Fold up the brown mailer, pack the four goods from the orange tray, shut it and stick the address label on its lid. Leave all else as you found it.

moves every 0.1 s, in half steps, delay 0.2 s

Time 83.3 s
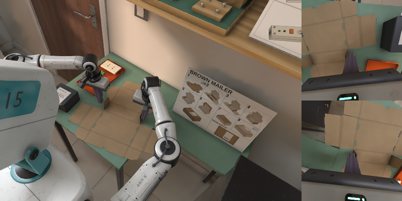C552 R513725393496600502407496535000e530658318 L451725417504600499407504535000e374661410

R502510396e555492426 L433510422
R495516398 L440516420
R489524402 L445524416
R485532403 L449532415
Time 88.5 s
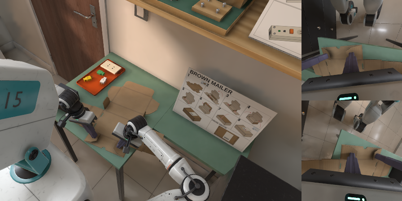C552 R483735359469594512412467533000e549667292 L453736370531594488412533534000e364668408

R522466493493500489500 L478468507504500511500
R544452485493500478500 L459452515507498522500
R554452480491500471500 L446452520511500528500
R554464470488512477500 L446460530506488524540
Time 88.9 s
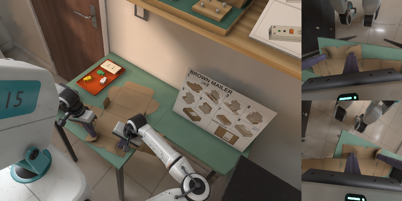C552 R486731358474596510410473534000e549666292 L451731372526596490410527534000e364667408

R552474457489534491500 L448464545497466513540
R533482449493548499540 L466470550489450504540
R502490452494552500540e511480462 L491476542487446500540
R479496456493554499540e503480484 L510480535487448497540e482490493
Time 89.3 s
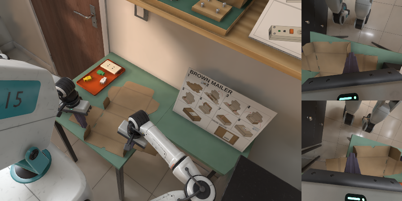C552 R497724350487599505415487551000e550658289 L440723380514599494403515518000e361661407

R470496458490554499540 L519480530487448497540
R462496465492554501540 L524480528487446497537
R454500474493554499540 L526482528485448496500
R444504486494554498540 L528484526485448496500
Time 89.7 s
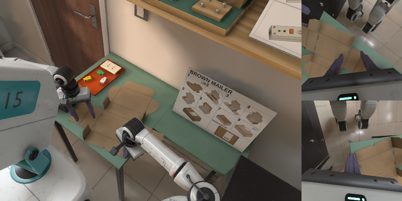C552 R492722341490599505442490581000e552654284 L442718387519598490404516476079e356659405

R433506501494552498520 L529488525485448496500
R427508514494554498500e454476579 L535494524485448496500
R424510522495554496500 L540504521487448497500
R421510525495554496500 L548518517486448498500
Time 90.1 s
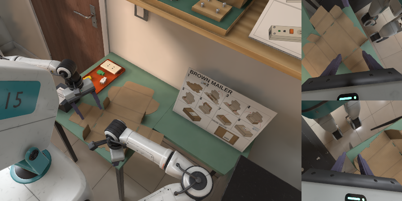C552 R479723339493600504479495598048e547651294 L448715392526596488422514439085e356659406

R421508525495554496500 L558534512483448501500e544506513
R431522523495550496500 L555556510483454501500e545512512
R443548520497540497500 L543578508490464499500
R461550514498526499500 L526570504496478499500
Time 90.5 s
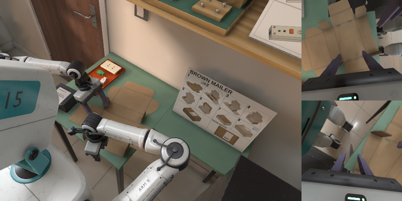C552 R462726345499600501519499598048e533646313 L460720396530595488452504412085e364660408

R482524506500512500500 L510536501498492499500
hold
hold
hold
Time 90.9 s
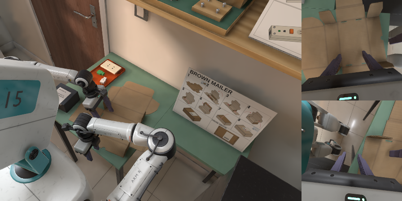C552 R455733347500600500536500593048e523649322 L465732396532594488465500406085e369665409

hold
R499500504500502500500 L502498501500502500500
R496502507 L502500504
R498508506500502500500 L502514504500502500500
R500514503 L502526501
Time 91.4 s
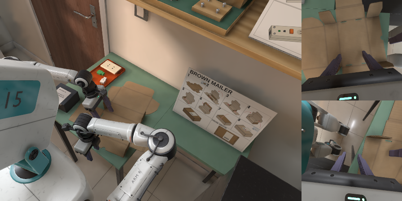C552 R455733348500600500536500593048e524649322 L465731397532594488464500407085e368665409

R502516504 L501532498
R502518504 L500532500
R500518503 L499532502
R502516504 L499536502
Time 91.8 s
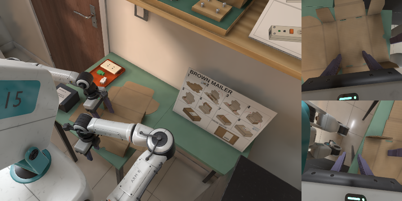C552 R455736349500600500537500593048e523651323 L465736397532594488463500407085e369667409

R505510510 L498538499
R507506514
R505502515 L497538497
R507502519 L497538495
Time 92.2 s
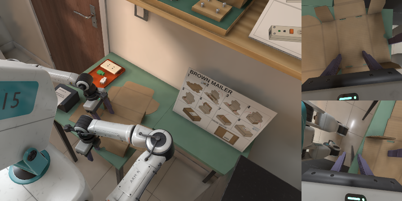C552 R455739349500600500537500593047e523652323 L465737397533594487463500407085e369668409

hold
hold
R505494512
R507484514
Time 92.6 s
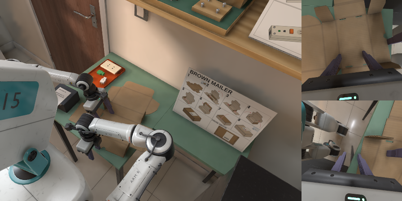C552 R455739350500600499537501593046e523653323 L465737397533594487463500407085e369668409

R507472516
R509466521
R511462528
R511462530
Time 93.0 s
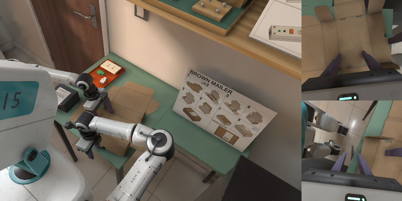C552 R456736351500600499536501593046e523652323 L465737397533594487463500407085e369668409

R504470508
R495480485506500500536
R498486493
R509492521503500500500
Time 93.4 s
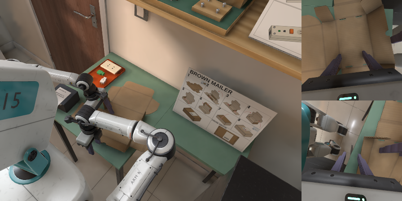C552 R456729353500600499537501593048e523648322 L465737397533594487463500407085e369668409

R518496547506500502500
R523502559509500505500
R523514559509500508500
R521528552507500511500
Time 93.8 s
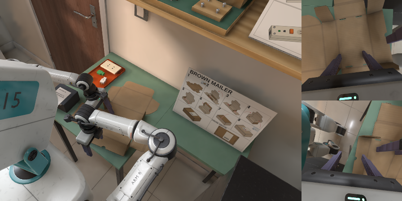C552 R457726356500600503537497593082e524647321 L465737397533594487463500407085e369668409

R514546536505500510500
R507556519505500510500
R504540514504500508500
R507514516503500505500
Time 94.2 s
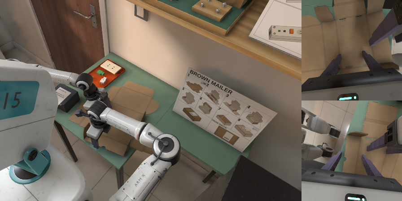C552 R462732366493599508537495593082e528653319 L465737397533594487463500407085e369668409

R509486521504500508500
R509466521504500511500
R511462528507502514500
R514466530507502516500
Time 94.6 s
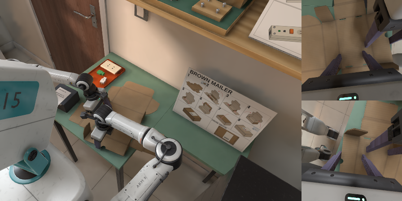C552 R463736369487599510537495593083e531657317 L465737397533594487463500407085e369668409

R516472534510502519500e525502474
R517480538510502519500
R519492542509500521500
R519506540509500521460
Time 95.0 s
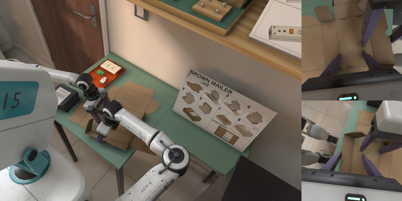C552 R464729373475596515538496593083e536658312 L465737397533594487463500407085e369668409

R512512520507502514460
R501510498504500508460
R495508488501498508500
R495506485499498510460
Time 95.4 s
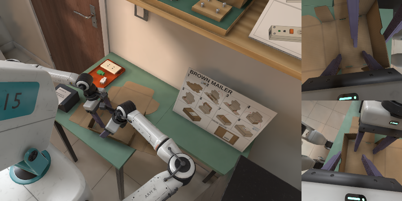C552 R467728378461590519538497592083e540664307 L465737397533594487463500407085e369668409

R495508485498500509460
R495506485499500507469
hold
R502506501499500502500
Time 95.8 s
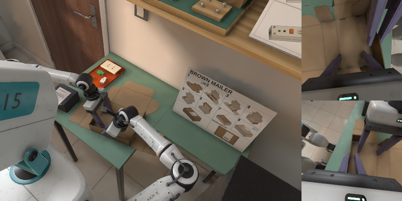C552 R465729374455587519537499593010e543667304 L465737397533594487463500407085e369668409

L498532499
R502508501 L499524502
hold
hold
L500498506
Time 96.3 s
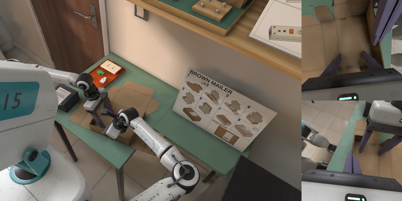C552 R464729373454587519537499593002e543667303 L465737397532594487463500407085e369668409

L501476514502500504500e506478502
L507470535504500508500
L511484552505500512500
L513498561505500515500
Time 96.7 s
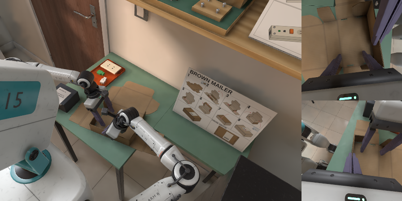C552 R464729373454587519537499593002e543667303 L465734399530595488463500407085e370666409

L511500562507500516500
L502500559510500519500
L489500556510500522500
L467502542511500525500
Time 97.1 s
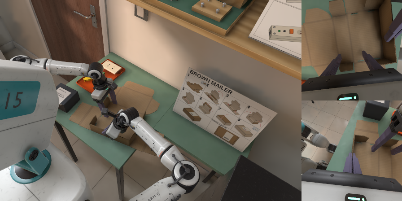C552 R464729373454587519537499593002e543667303 L468733412518598492463500407085e380663410

L452500525511500525491
L462500502507500516500
L480498480
L491490479
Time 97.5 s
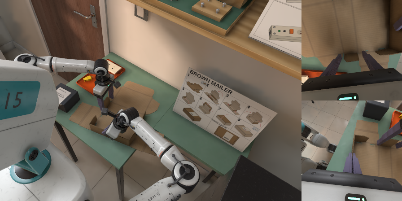C552 R464729373454587519537499593002e543667303 L460732420501600500463500407084e386660410

L493484481
L491480477
L491478471
L490478465
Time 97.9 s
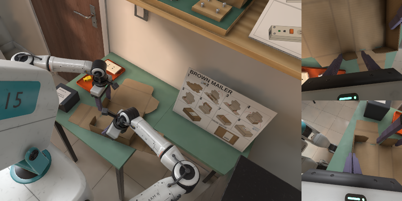C552 R464729373453587518535500594002e543667303 L458729417500600502463502407077e384659410

L488482461
L485488459
L484492457495500503484
L484498457
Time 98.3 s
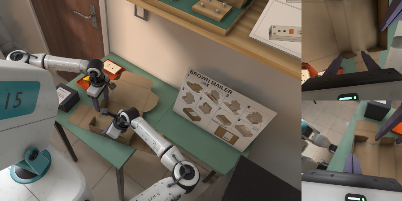C552 R464729373453587517535500594002e543667303 L456723411501600503463503407077e381656410

L485506456493500502500e490498499
L484512455e490500499
L484518457e490502499
L486522470493500499500
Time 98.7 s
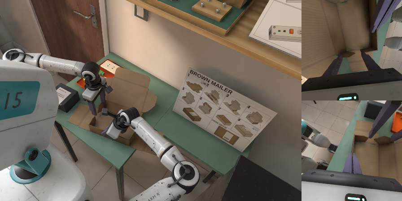C552 R464729373453587517535500594002e543667303 L453721404501600503464503407066e379654409

L491522479491500495500
L493524489493500496500
L497530497
L499534502
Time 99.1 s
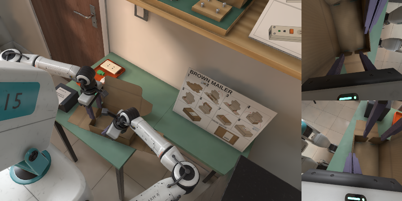C552 R464729373453587518535500594002e543668303 L451723398504600501463502407061e375655409

L499540502
L499542502
hold
hold
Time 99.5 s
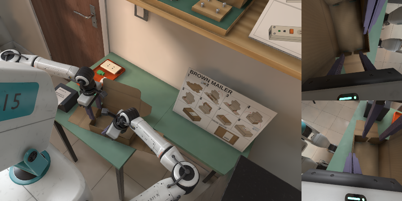C552 R464729373453587518535499594002e543668303 L451723397505600501463502407060e374655409

R503510503500504500527
hold
hold
hold
R502506504
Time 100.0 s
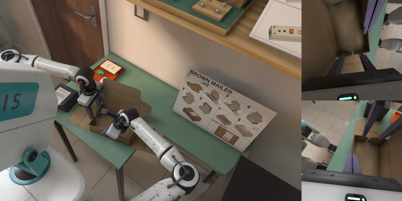C552 R464729373453587519535499594002e543668303 L451723397504600500463502407060e374656409

hold
hold
hold
R514478499498498499500
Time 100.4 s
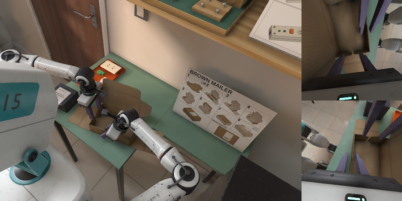C552 R464730373454587519537499593029e544668303 L451723397504600501463502407059e374656409

R536436491497496495500
R560424482499486486531
R576442478503468479500
R586466479506456474500
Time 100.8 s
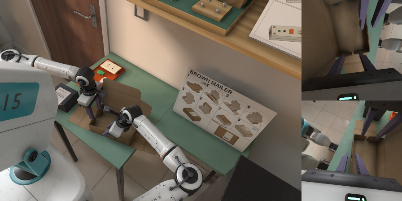C552 R470721371456588518534498594029e545664301 L451723397504600501463502407059e374656409

R588484483508450472500
R587492484506450471500
R588498486505450473500e507482482
R590504490505446475500e507486482
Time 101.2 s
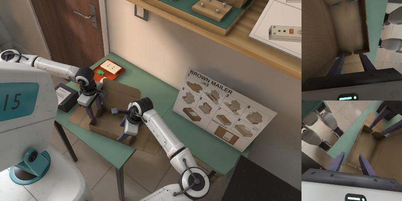C552 R488713365470595510500489599060e547657296 L451723397504600501463502407059e374656409

R593512495504444480500e508496481
R596516498503444484500
R598518499502444486500
R597522501500444487500
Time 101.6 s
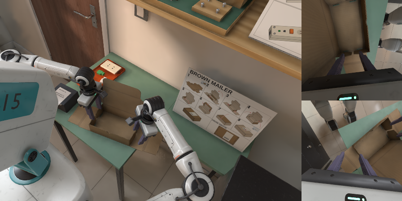C552 R508714362484598505459488590060e549655291 L451723397504600501463502407059e374655409

R597522501499442486500
R597524501500442484500
R597526501502444486500
R584548500502452488500
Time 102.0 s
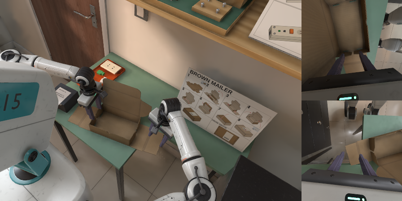C552 R529718361492600501424494564060e551657288 L451723397504600501463502407059e374655409

R560580501501468493500
R533580502500482494500
R514542502
hold
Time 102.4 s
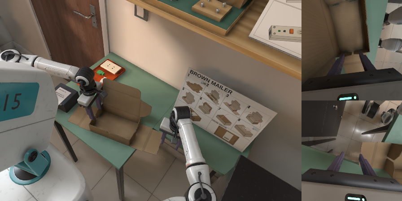C552 R545730360499600500408499538060e552662286 L451723397504600501463502407059e374655409

hold
hold
hold
R502504507
R502506510
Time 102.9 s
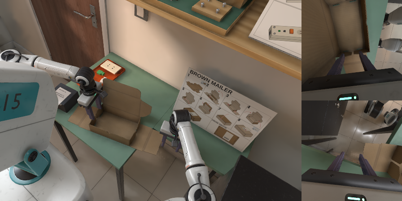C552 R546733360500600500407500537060e552664285 L451723397504600501463502407059e374655409

hold
hold
R502504504
R502504507499498502500
R502506510499496502500
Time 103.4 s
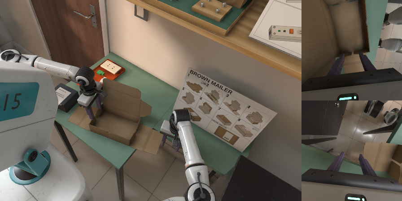C552 R546733360500600500407500537060e552664286 L451723397504600501463502407059e374655409

R501516508500496500500
R498528506
R496532505
R495530506
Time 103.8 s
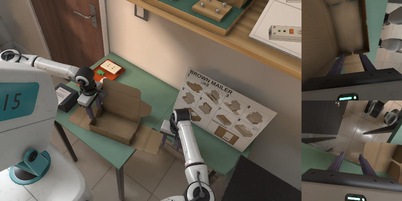C552 R546734361500600501406500535060e552665287 L451723397504600501463502407059e374655409

R494520508
R491510508e498494509
R488504508
R489502509
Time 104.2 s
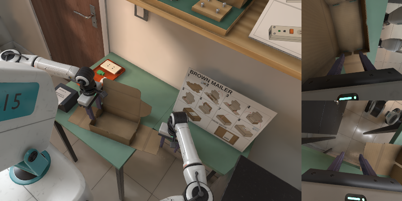C552 R544740362500600501406500535060e551667287 L451723397504600501463502407059e374655409

hold
R491500508
R491494508
R489484507
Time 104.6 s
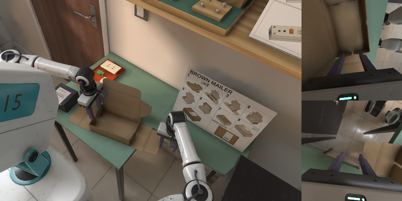C552 R544740362501600500406501535059e551666288 L451723397504600501463502407059e374656409

R487476510
R481470510
R476468513
R471470515
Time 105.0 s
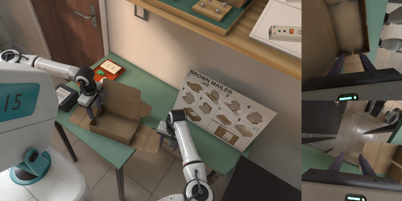C552 R543736362501600500406501535059e551664288 L451723397504600501463502407059e374656409

R469474515
R476482513
R517504499
R554528486
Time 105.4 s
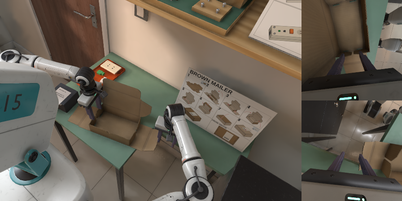C552 R539729364501600500406501535059e550661290 L451723397504600501463502407059e374656409

R543556489
R509570502
R488550508
R484516510
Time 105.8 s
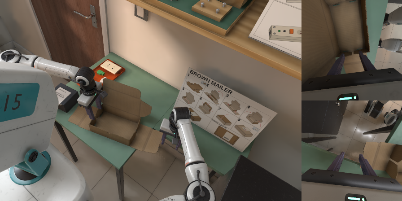C552 R545733362500600501406500535060e551664287 L451723397504600501463502407059e374656409

R485484508
R484466510
R477464512
R474470512500500503500
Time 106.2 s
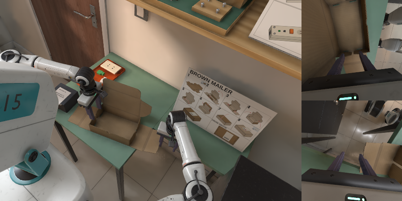C552 R543738362500600501406500535060e551666288 L451723397504600501463502407059e374656409

R470474514502500510500
R467482517506500518500
R464494517507500522500
R464504517506500524500
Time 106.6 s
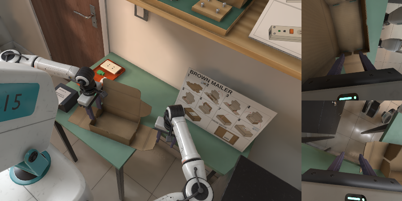C552 R538730364498600502406497535060e551663289 L451723397504600501463502407059e374656409

R466514516508500525500
R467518517509500526497
R466504516511500533500
R462486517513500540495
